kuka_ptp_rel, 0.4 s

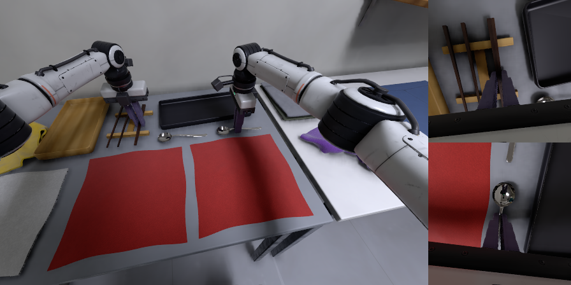R joints 83 0 -81 32 78 -88 -70, 626 -87 16, 0 0 -100, 98 18 0, 6. L joints 82 24 -81 41 78 -84 24, 654 284 20, 9 2 -100, 13 -99 -1, 11. Torso joints 280. Base. Head 0 48. Camera 149 0 468, 67 0 -74, 0 -100 0

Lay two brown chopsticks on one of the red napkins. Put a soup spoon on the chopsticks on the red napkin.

R: PTP_REL {A1 1.21, A2 0.44, A3 0.61, A4 1.04, A5 0.13, A6 -1.53, A7 0.49}
R: GRIP(4.7)
L: PTP_REL {A1 1.18, A2 0.67, A3 0.46, A4 1.41, A5 0.02, A6 -1.64, A7 0.61}
L: GRIP(7.7)
